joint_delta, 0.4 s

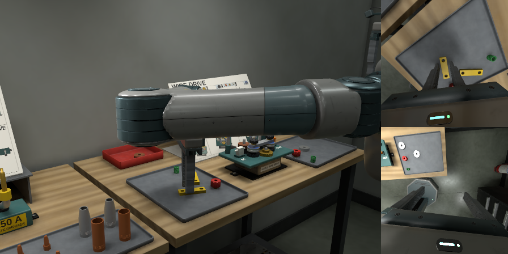R joints 124 63 -88 118 -60 110 -119, 433 -348 321, 0 0 -100, 0 -100 0, 128. L joints 92 79 -99 125 -94 84 -57, 440 435 28, 0 0 -100, 97 -24 0, 32. Torso joints 630. Base. Camera -433 881 499, 85 -44 -29, -46 -89 1

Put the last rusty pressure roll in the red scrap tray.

R502498502495503504500500 L613404515503606572400512 T496 B500500500
